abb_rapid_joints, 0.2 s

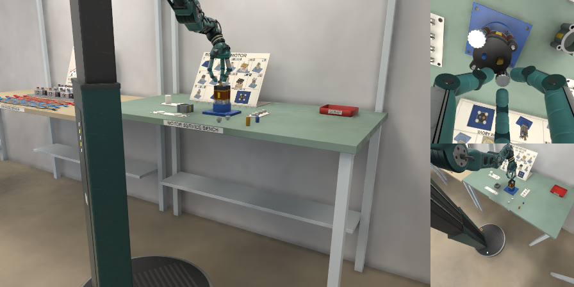R joints -46 53 34 -37 -104 -68, 491 330 1008, 0 0 -100, -34 94 0, 27, tips 0 -22 152, 19 11 152, -19 11 152. Torso joints 826. Base. Camera -300 -1184 1166, 43 86 -26, 89 -45 0
MoveAbsJ [-45.8,53.3,34.2,-36.9,-104.4,-68.4], vmax, fine, tool0;
g_MoveTo 26.7;
Set_thumb [0.0,-21.7,152.2];
Set_index [18.6,10.7,152.4];
Set_middle [-18.9,10.9,152.2];
Set_torso [826.4];
Set_base [0.0,0.0,0.0];

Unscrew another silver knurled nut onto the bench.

MoveAbsJ [-45.8,52.7,34.2,-36.9,-102.9,-68.4], vmax, fine, tool0;
g_MoveTo 18.3;
Set_thumb [0.0,-17.7,152.2];
Set_index [14.7,8.8,152.4];
Set_middle [-14.9,8.9,152.2];
